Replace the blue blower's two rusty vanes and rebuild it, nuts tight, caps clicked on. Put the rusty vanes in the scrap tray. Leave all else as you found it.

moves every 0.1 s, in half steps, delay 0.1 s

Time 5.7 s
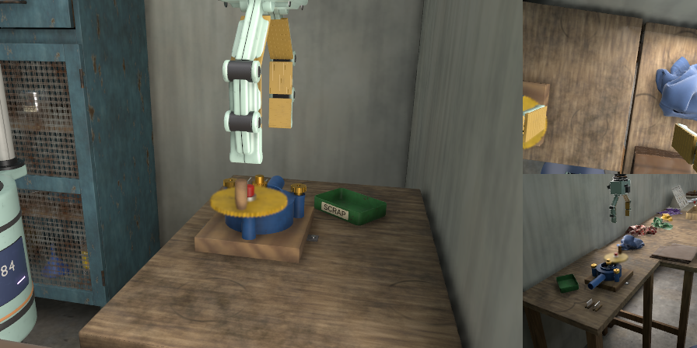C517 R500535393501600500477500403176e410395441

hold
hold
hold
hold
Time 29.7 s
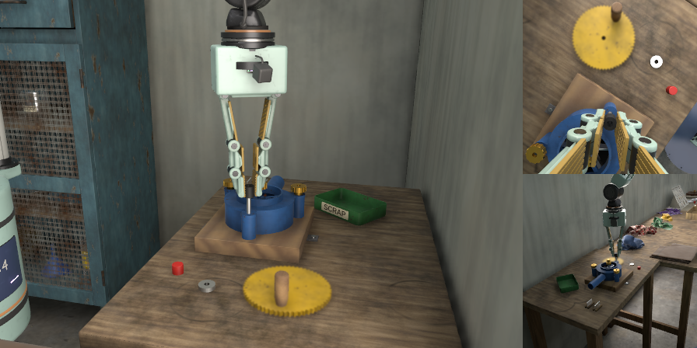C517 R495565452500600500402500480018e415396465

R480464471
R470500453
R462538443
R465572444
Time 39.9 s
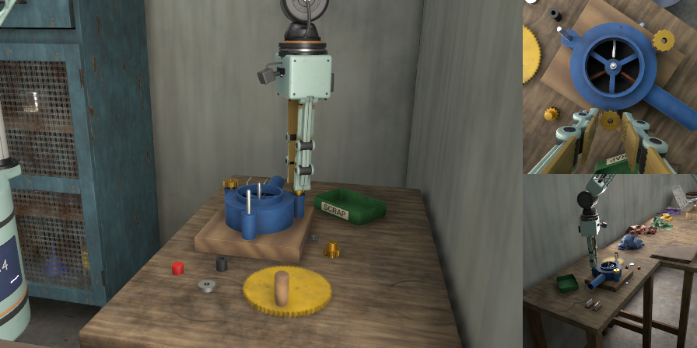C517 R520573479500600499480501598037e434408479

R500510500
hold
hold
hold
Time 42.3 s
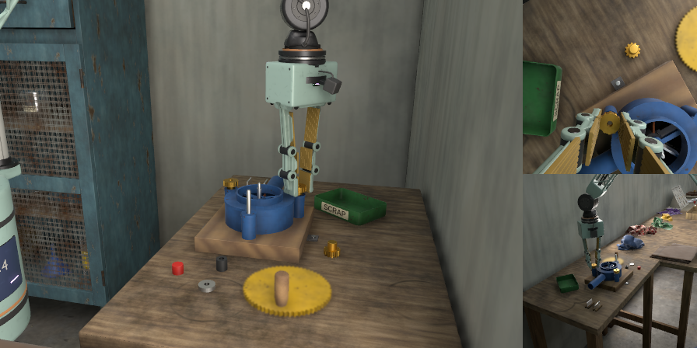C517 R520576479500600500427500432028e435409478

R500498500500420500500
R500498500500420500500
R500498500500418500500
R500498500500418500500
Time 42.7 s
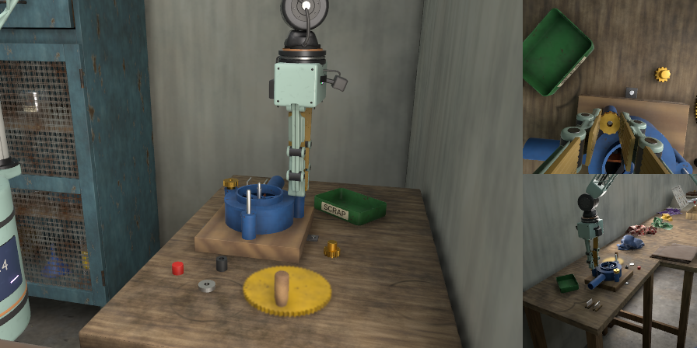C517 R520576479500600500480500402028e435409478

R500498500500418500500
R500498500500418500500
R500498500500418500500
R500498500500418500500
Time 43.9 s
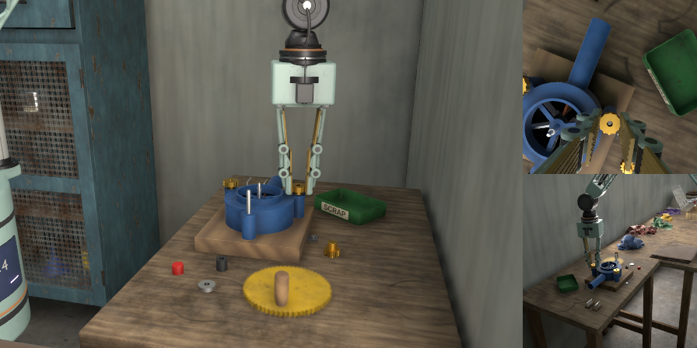C517 R520575479500600500600500510028e435409478

R500498500500418500500
R500498500500418500500
R500498500500418500500
R500498500500422500500
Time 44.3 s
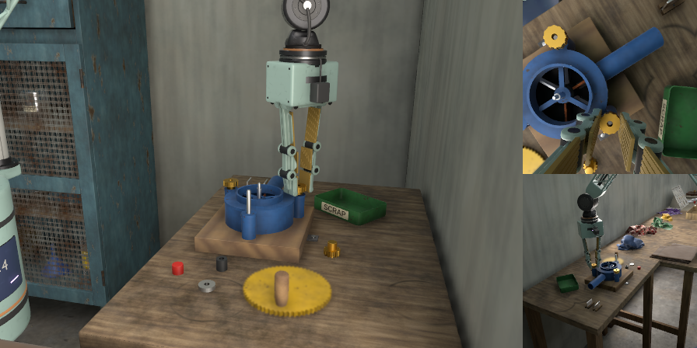C517 R520575479500600500575500566028e435409478

R500498500500430500500
R500498500500448500500
R500498500500476500500
R500498500500494500500
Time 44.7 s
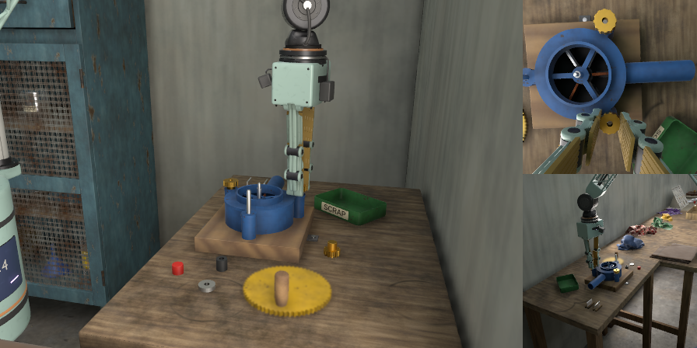C517 R520575479500600500538500592028e435409478

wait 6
R500498500500500500510
R500498500500500500508
hold
hold
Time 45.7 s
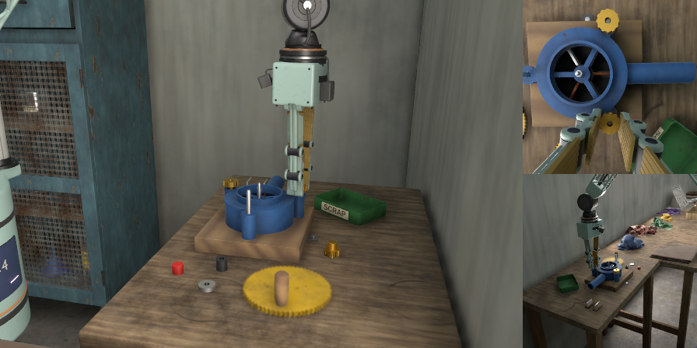C517 R520575479500600500538500593034e435409478

hold
R500500500
R500500500500512500500
R500500500500536500500
R500500500500558500500
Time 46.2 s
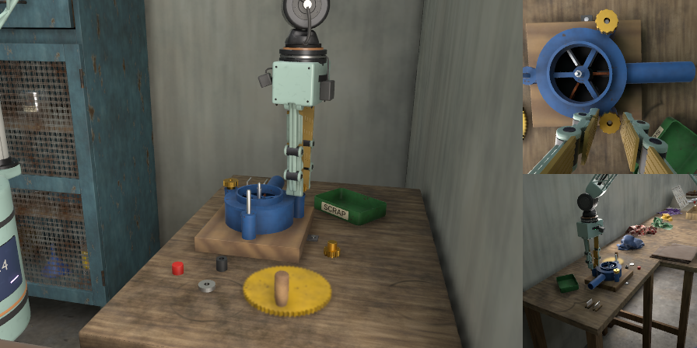C517 R520575479500600500541500591037e435409478

R500500500500572500500
R500500500500578500500
R500500500500580500500
R500500500500580500500
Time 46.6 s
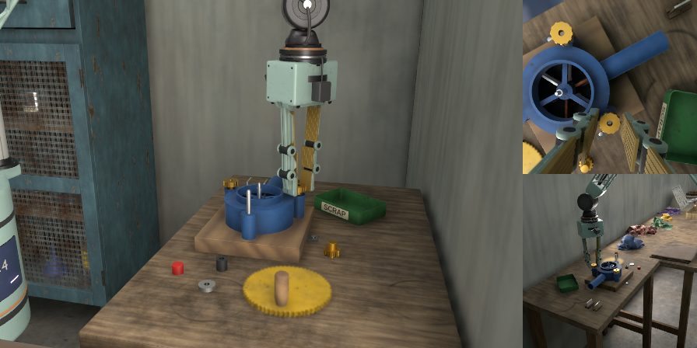C517 R520575479500600500580500560037e435409478

R500500500500580500500
R500500500500580500500
R500500500500580500500
R500500500500580500500
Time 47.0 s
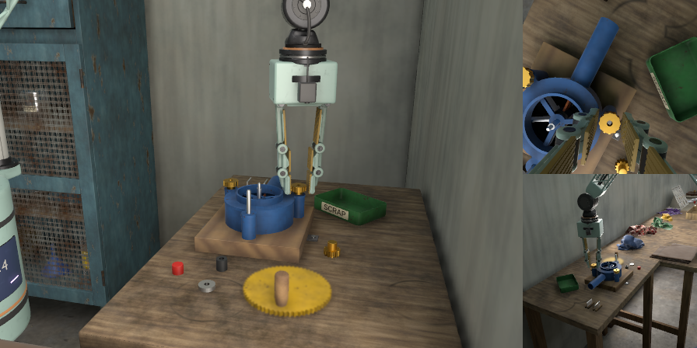C517 R520575479500600500600500503037e435408478

R500500500500580500500
R500500500500580500500
R500500500500580500500
R500500500500580500500
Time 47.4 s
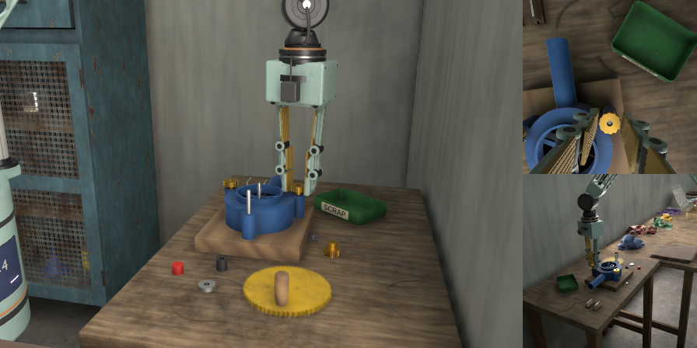C517 R520575479500600500584500445037e435408478

R500500500500580500500
R500500500500578500500
R500500500500578500500
R500500500500580500500
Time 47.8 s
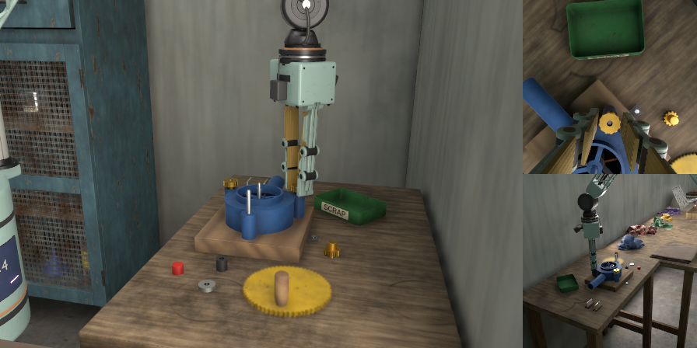C517 R520575479500600500538500407037e435408478

R500500500501580502500
R500500500501580502500
R500500500500580500500
R500500500500580500500
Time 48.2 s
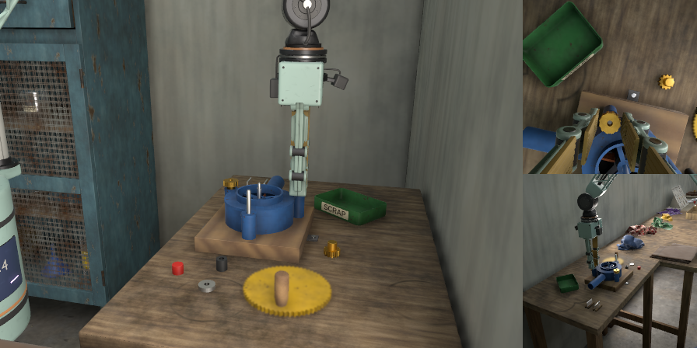C517 R520575479500600500478500402037e435409478

R500500500500580500500
R500500500500580500500
R500500500500580500500
R500500500500580500500
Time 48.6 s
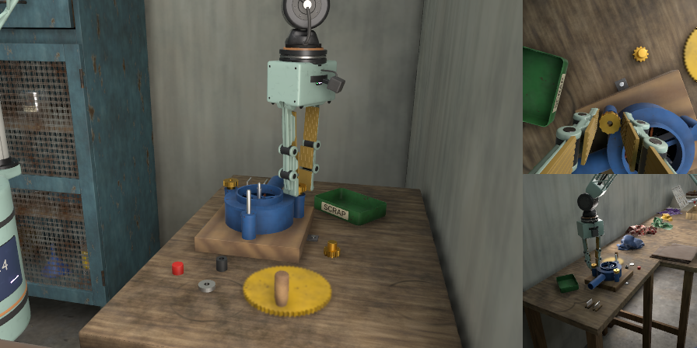C517 R520575479500600500426500432037e435408478

R500500500500580500500
R500500500500578500500
R500500500500572500500
R500500500500560500500
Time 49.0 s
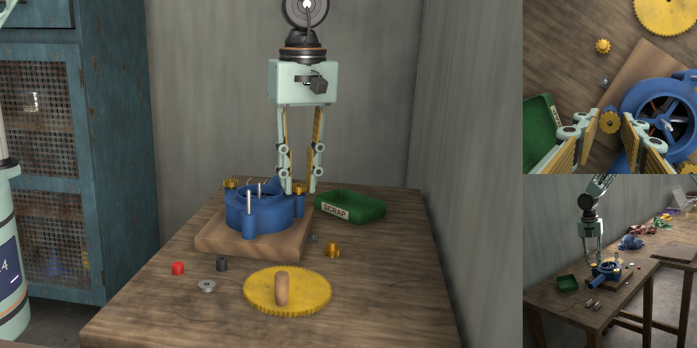C517 R520575479500600500401500486037e435408478

R500500500500534500500
R500500500
hold
R500500500500500500464
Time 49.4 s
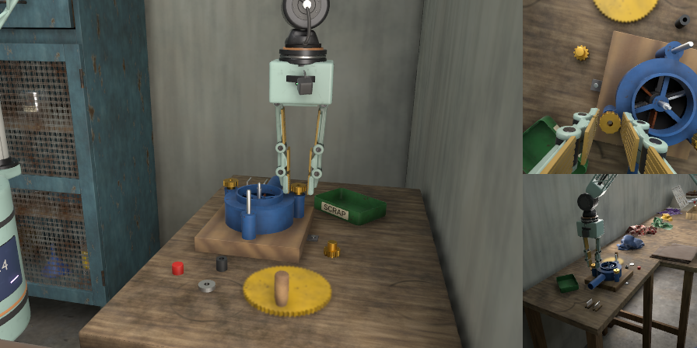C517 R520575479500600500401500515037e435408478

R500500500
hold
hold
hold
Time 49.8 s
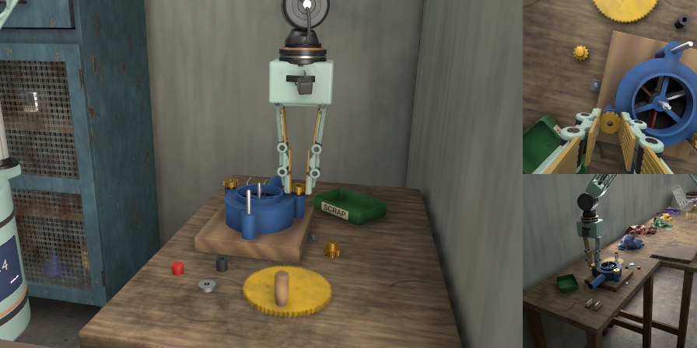C517 R520575479500600500401500515029e435408478

hold
R500500500500496500500
R500500500500474500500
R500500500500448500500
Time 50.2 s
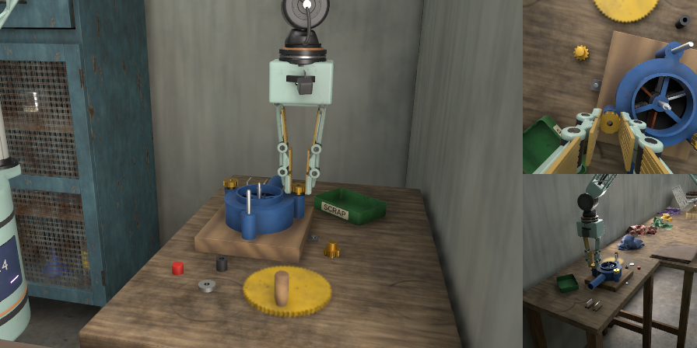C517 R520575479500600500401500514028e435408478

R500500500500430500500
R500500500500424500500
R500500500500420500500
R500500500500420500500
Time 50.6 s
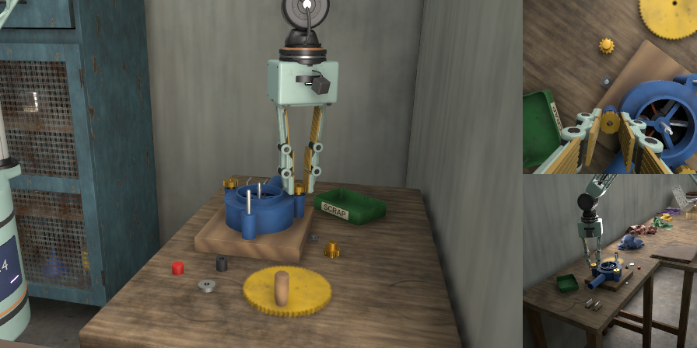C517 R520575479500600500406500467028e435408478

R500500500500420500500
R500500500500420500500
R500500500500420500500
R500500500500420500500
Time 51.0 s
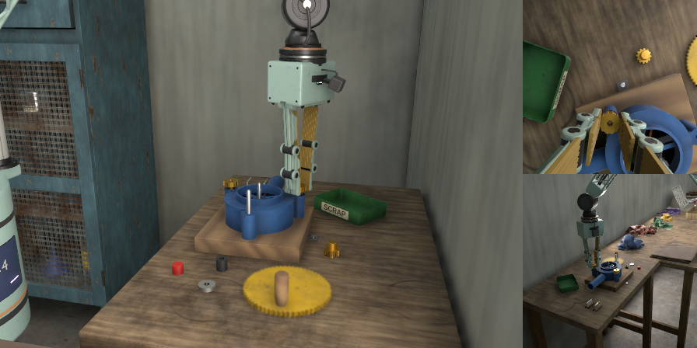C517 R520575479500600500442500419028e435408478

R500500500500420500500
R500500500500420500500
R500500500500418500500
R500500500500418500500
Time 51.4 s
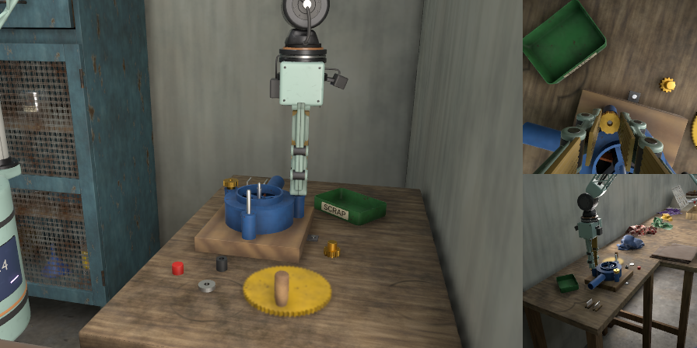C517 R520575479500600500499500400028e435408478

R500500500500420500500
R500500500500420500500
R500500500500420500500
R500500500500420500500
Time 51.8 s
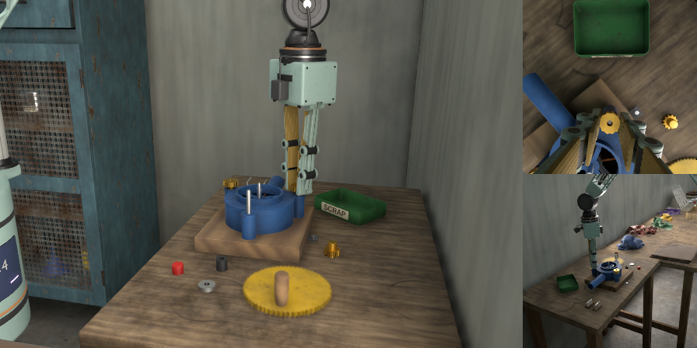C517 R520575479500600500557500418028e435408478

R500500500500420500500
R500500500500420500500
R500500500500420500500
R500500500500418500500
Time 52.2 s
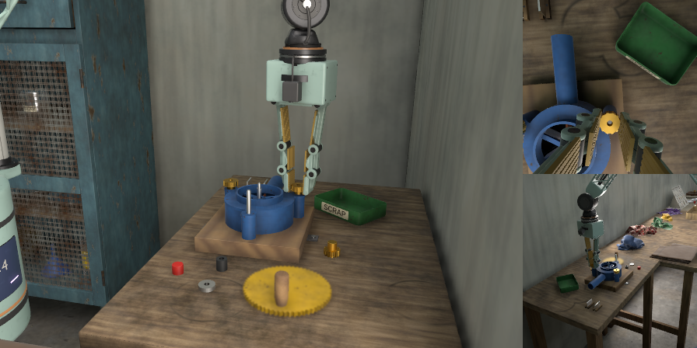C517 R520575479500600500594500465028e435408478

R500500500500418500500
R500500500500420500500
R500500500500420500500
R500500500500420500500
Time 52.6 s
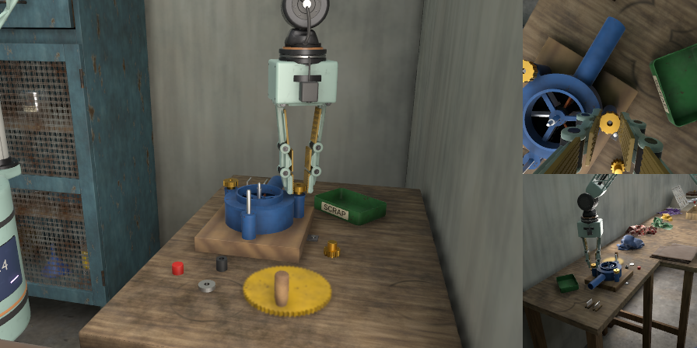C517 R520575479500600500597500525028e435408478

R500500500500420500500
R500500500500420500500
R500500500500420500500
R500500500500424500500
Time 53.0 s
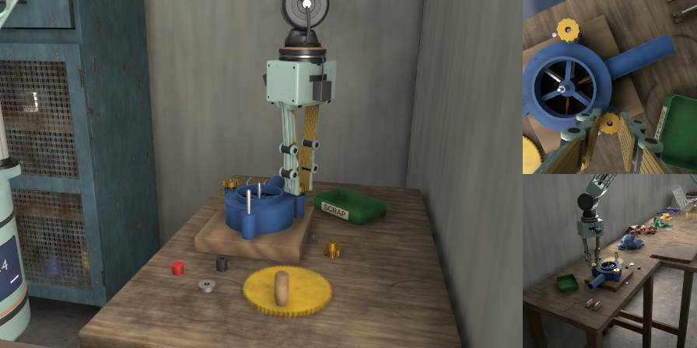C517 R520575479500600500565500576028e435408478

R500500500500430500500
R500500500500450500510
R500500500500478500508
hold
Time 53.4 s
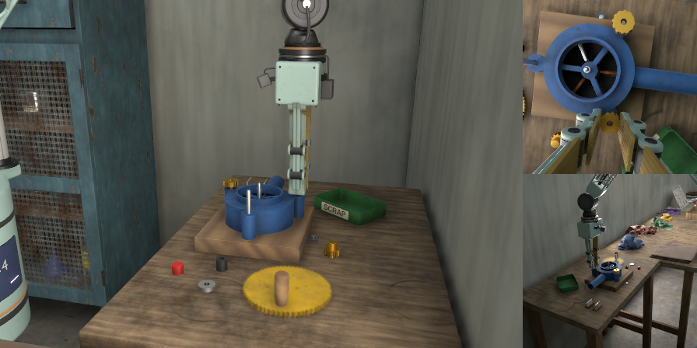C517 R520575479500600500520500598030e435408478

hold
hold
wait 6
R500502500
hold
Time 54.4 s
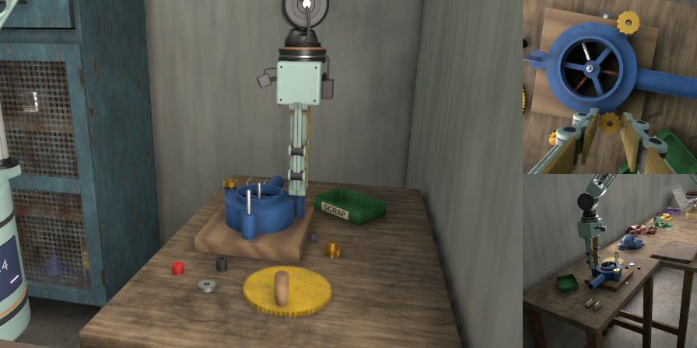C517 R520575479500600500519500598036e435408478

hold
hold
R500500500500526500500
R500500500500554500500
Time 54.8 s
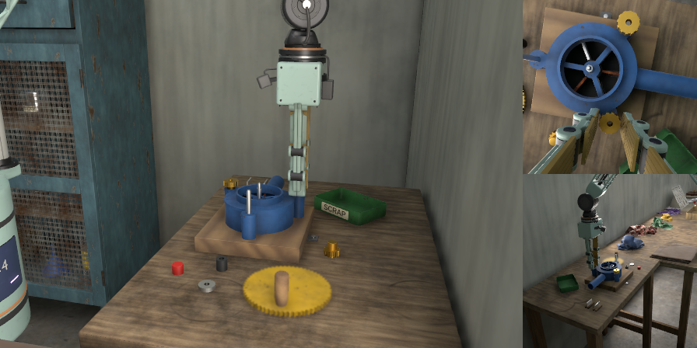C517 R520575479500600500521500598036e435408478

R500500500500570500500
R500500500500576500500
R500500500500580500500
R500500500500580500500
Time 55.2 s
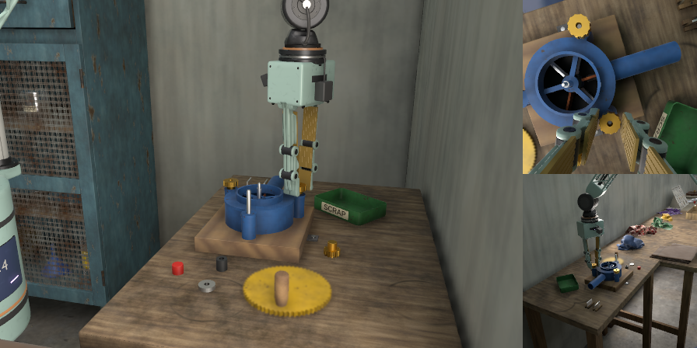C517 R520575479500600500568500573036e435408478

R500500500500580500500
R500500500500580500500
R500500500500580500500
R500500500500580500500
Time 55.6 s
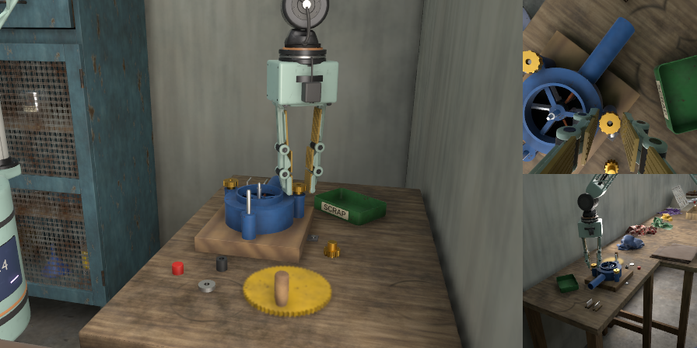C517 R520575479500600500598500521036e435408478

R500500500500580500500
R500500500500580500500
R500500500500580500500
R500500500500580500500
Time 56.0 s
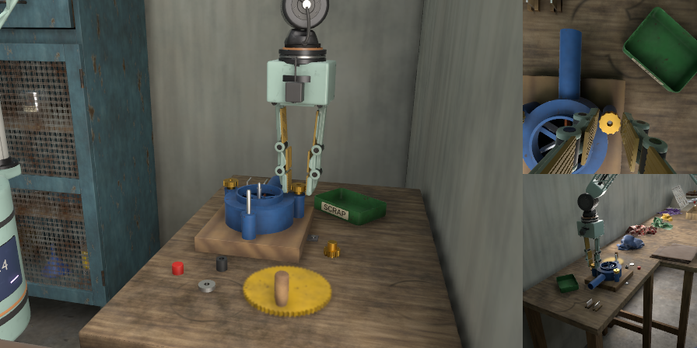C517 R520575479500600500592500461036e435408478

R500500500500580500500
R500500500500580500500
R500500500500582500500
R500500500500580500500
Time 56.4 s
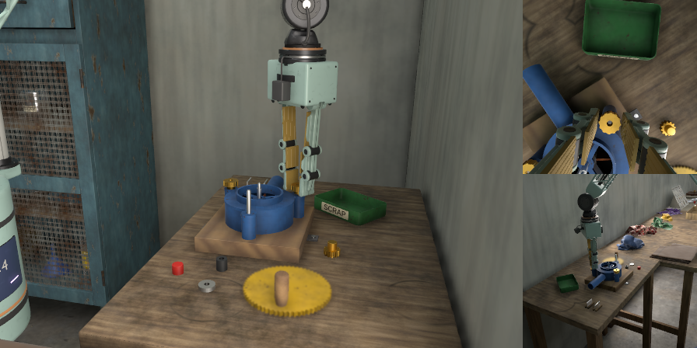C517 R520575479500600500553500415036e435408478

R500500500500580500500
R500500500500580500500
R500500500500580500500
R500500500500580500500
